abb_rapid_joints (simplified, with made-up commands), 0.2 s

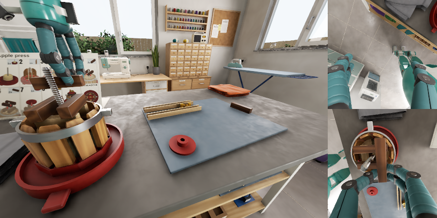R joints 111 42 -92 79 111 -81 82, 514 -78 1028, 0 0 -100, 90 -44 0, 14, tips 0 -17 145, 12 15 147, -12 15 147. L joints 103 112 -63 120 -58 108 -52, 275 392 1180, 0 0 -100, 0 -100 0, 126, tips 0 75 145, 12 -74 147, -12 -74 147. Torso joints 484. Base. Head -42 26. Camera 176 -61 1071, 67 -61 -44, -67 -74 0
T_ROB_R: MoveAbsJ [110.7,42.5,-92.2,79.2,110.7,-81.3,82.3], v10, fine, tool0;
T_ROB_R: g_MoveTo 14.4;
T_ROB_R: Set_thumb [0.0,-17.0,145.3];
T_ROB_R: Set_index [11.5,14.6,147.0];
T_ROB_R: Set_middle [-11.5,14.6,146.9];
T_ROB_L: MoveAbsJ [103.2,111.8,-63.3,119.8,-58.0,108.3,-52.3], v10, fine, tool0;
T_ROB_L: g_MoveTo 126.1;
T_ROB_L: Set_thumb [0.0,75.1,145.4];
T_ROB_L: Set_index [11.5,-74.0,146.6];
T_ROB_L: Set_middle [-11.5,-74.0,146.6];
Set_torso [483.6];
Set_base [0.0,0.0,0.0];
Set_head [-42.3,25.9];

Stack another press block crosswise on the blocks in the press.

T_ROB_R: MoveAbsJ [110.5,42.5,-92.3,79.6,110.4,-80.9,82.7], v10, fine, tool0;
T_ROB_R: g_MoveTo 0.2;
T_ROB_R: Set_thumb [0.0,-1.3,138.1];
T_ROB_R: Set_index [11.5,0.8,141.9];
T_ROB_R: Set_middle [-11.5,0.9,142.0];
T_ROB_L: MoveAbsJ [103.2,111.8,-63.4,119.8,-58.0,108.2,-52.4], v10, fine, tool0;
Set_base [0.0,0.1,0.0];
Set_head [-42.2,25.9];
